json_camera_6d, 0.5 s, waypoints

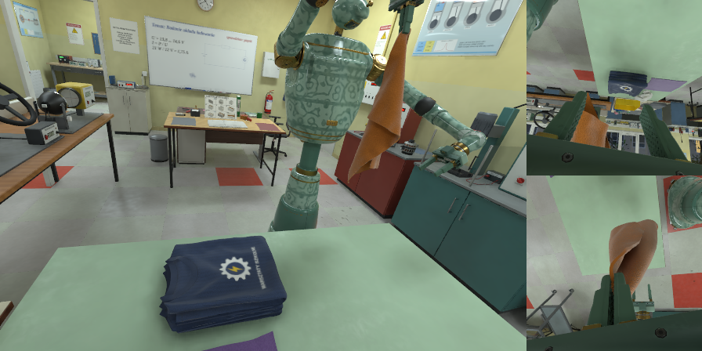R 441 -455 733, -5 98 18, -28 -19 94, 3. L 690 -22 972, -82 57 5, 19 35 -92, 66. Base. Camera 1459, 13 -90 -41
{"right": {"position": [0.441, -0.455, 0.733], "rotation": [-0.958, 0.000, -0.286, -0.281, -0.188, 0.941], "gripper": 0.003}, "left": {"position": [0.690, -0.022, 0.972], "rotation": [0.544, 0.740, 0.396, 0.189, 0.352, -0.917], "gripper": 0.066}, "base": [0.000, 0.000, 0.000]}

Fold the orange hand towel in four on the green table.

{"right": {"position": [0.442, -0.455, 0.733], "rotation": [-0.960, -0.001, -0.279, -0.273, -0.199, 0.941], "gripper": 0.000}, "left": {"position": [0.690, -0.022, 0.972], "rotation": [0.544, 0.739, 0.396, 0.190, 0.352, -0.917], "gripper": 0.066}, "base": [0.000, 0.000, 0.000]}
